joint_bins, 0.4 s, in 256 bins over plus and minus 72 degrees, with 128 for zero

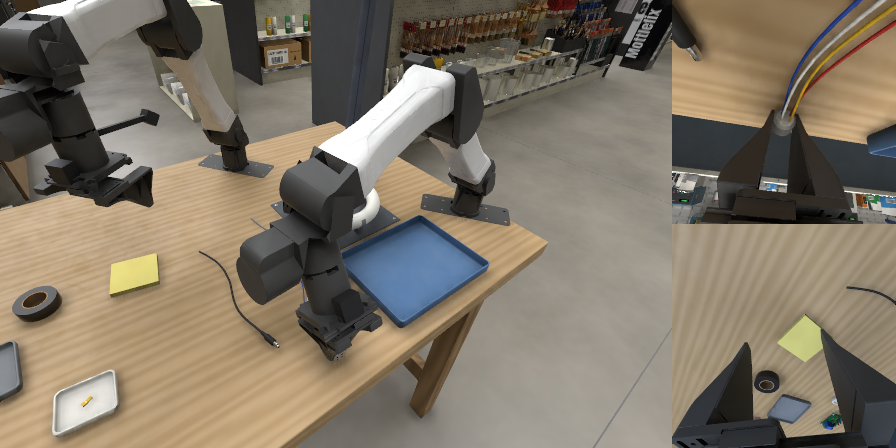R joints 1 24 76 80 90 -3, 396 -297 117, 0 -1 -100, -6 100 -1, 75. L joints 28 47 62 65 119 80, 504 116 14, 29 40 -87, -80 60 0, 21. Camera 764 186 469, -75 -21 -63, -29 96 3

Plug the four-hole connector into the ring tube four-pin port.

128 128 128 128 128 128 255 130 128 122 128 128 125 59
